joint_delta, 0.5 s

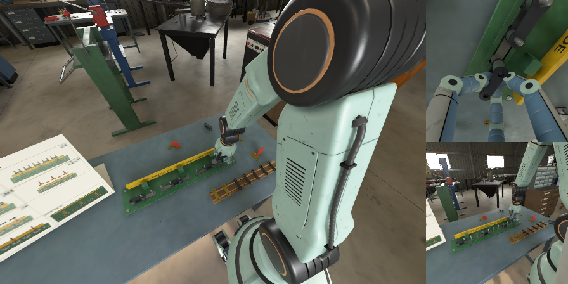R joints 8 10 134 7 19 -13, 348 -45 46, 14 0 -99, 99 -1 14, 0, tips 0 -13 144, 5 1 145, -6 2 145. Torso joints 261. Base. Head -28 52. Camera 40 175 643, 54 -29 -79, -47 -88 0

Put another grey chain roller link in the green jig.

R500518503507479493506t500510495i483491488m517492489 B500500500
